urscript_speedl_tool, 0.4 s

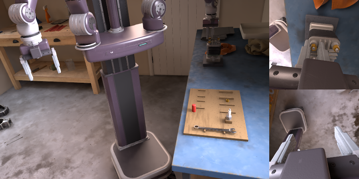R -394 340 764, 0 100 0, -93 0 -37, 94. L 446 531 1465, 0 100 0, 93 0 -36, 20. Base. Camera 706, -7 51 86, 99 13 0

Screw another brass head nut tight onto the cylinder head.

speedl(in_tool([0.000, 0.000, 0.000, 0.00, 0.00, 0.00]), a=5) # right
rq_move(0) # right
speedl(in_tool([-0.005, -0.003, -0.001, 0.00, 0.00, -2.19]), a=5) # left
rq_move(200) # left
set_base([0.000, 0.000, 0.000])
